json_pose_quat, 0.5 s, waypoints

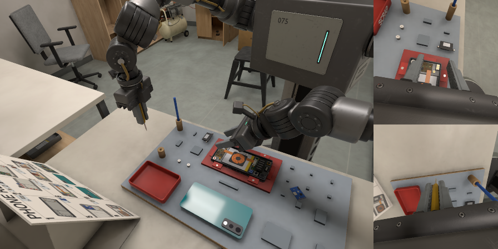R 636 -206 139, 0 0 -100, -94 -35 0, 14. L 486 -2 74, 19 -72 -67, -96 -27 1, 48. Camera 849 308 552, -45 -61 -65, -74 66 -10
{"right": {"position": [0.636, -0.206, 0.139], "rotation": [0.001, -0.823, 0.568, 0.002], "gripper": 0.014}, "left": {"position": [0.486, -0.002, 0.074], "rotation": [0.251, 0.727, -0.551, 0.322], "gripper": 0.048}}

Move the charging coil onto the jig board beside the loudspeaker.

{"right": {"rotation": [0.000, -0.823, 0.567, 0.000], "gripper": 0.000}, "left": {"position": [0.487, 0.054, 0.071], "rotation": [0.334, 0.664, -0.501, 0.443]}}
